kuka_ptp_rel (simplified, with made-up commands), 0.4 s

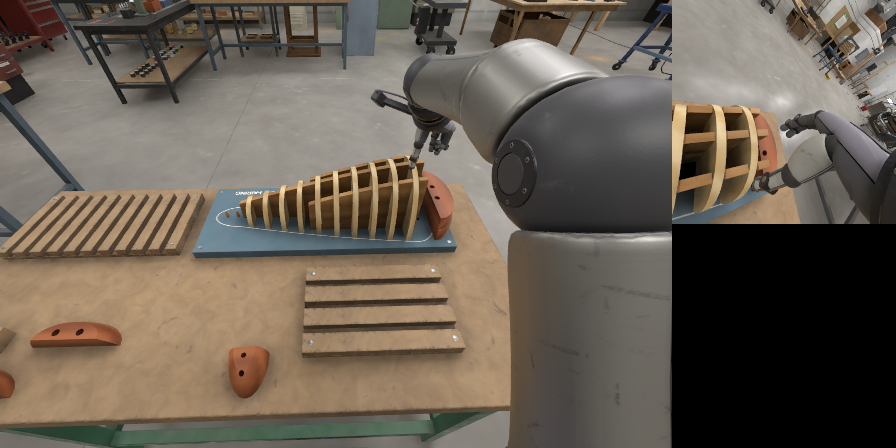R joints 145 -3 -2 71 -29 -50 64, 625 -205 226, 5 4 -100, 67 -74 0, 71, tips 12 -2 105, 20 81 106, 5 81 106, -8 34 56. Torso joints 728. Base. Camera 131 -4 541, 69 -2 -72, -3 -100 0

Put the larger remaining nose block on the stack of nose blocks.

PTP_REL {A1 4.75, A2 1.69, A3 6.10, A4 7.53, A5 -2.08, A6 6.23, A7 -11.04}
